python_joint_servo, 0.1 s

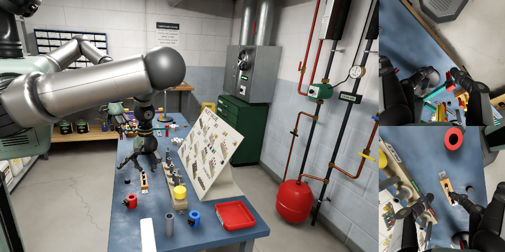R joints 109 23 -114 120 -68 6 36, 424 -84 99, 1 -1 -100, -86 51 -1, 32, tips 0 -26 145, 23 103 129, 0 24 147, -23 100 132. L joints 128 53 -125 140 -72 11 113, 368 246 153, 0 1 -100, -52 85 1, 32, tips 0 26 145, 23 -101 131, 0 -24 146, -23 -102 129. Torso joints 745. Base. Camera 204 -818 564, 45 82 -35, 88 -47 5
right.servo_j([1.894, 0.403, -1.981, 2.099, -1.190, 0.110, 0.626])
right.gripper.move(0.032)
right.move_thumb(0.000, -0.026, 0.145)
right.move_index(0.023, 0.103, 0.129)
right.move_middle(0.000, 0.024, 0.147)
right.move_ring(-0.023, 0.100, 0.132)
left.servo_j([2.230, 0.923, -2.181, 2.436, -1.249, 0.200, 1.973])
left.gripper.move(0.032)
left.move_thumb(0.000, 0.026, 0.145)
left.move_index(0.023, -0.101, 0.131)
left.move_middle(0.000, -0.024, 0.146)
left.move_ring(-0.023, -0.102, 0.129)
torso.move(0.745)
base.move(0.000, 0.000, 0.000)

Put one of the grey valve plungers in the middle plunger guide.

right.servo_j([1.872, 0.302, -1.971, 2.041, -1.173, 0.108, 0.673])
right.gripper.move(0.033)
right.move_ring(-0.023, 0.103, 0.129)
left.servo_j([2.231, 0.923, -2.180, 2.437, -1.249, 0.202, 1.975])
left.gripper.move(0.033)
left.move_thumb(0.000, 0.026, 0.144)
left.move_index(0.023, -0.103, 0.129)
